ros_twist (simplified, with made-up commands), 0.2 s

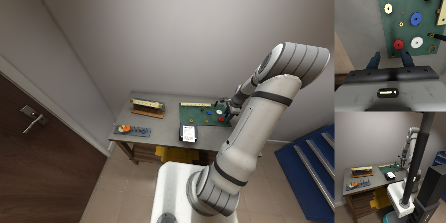R 530 -197 109, -1 1 -100, 100 5 -1, 58. Base. Head 8 51. Camera -1 160 746, 63 8 -77, 13 -99 0

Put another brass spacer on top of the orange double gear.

twist: {linear: {x: 0.034, y: -0.162, z: -0.063}, angular: {x: 0.00, y: 0.00, z: 0.00}}
gripper: {position: 0.058}
cmd_vel: {linear: {x: 0.000, y: 0.000}, angular: {z: 0.00}}
head: {pan: 0.00, tilt: 0.00}
